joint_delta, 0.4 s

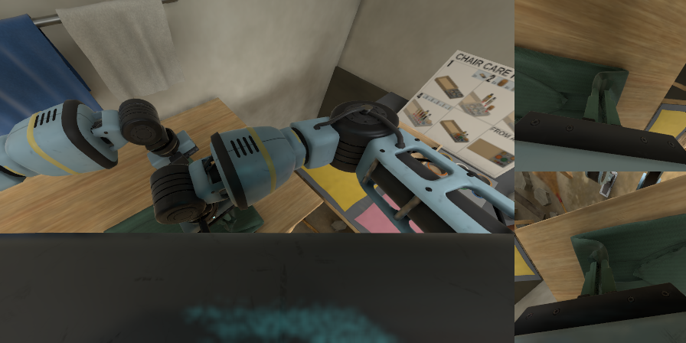R joints 102 -9 -97 104 77 -99 78, 295 87 908, 12 -17 -98, -58 79 -21, 6. L joints 93 53 -82 116 76 -78 -80, 452 202 907, 11 -17 -98, 58 -79 20, 8. Torso joints 451. Base. Head 0 57. Camera 157 1 1352, 54 0 -84, 0 -100 0

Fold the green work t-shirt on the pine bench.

R500501500501500500501498 L500500500500500500501498 B457560502
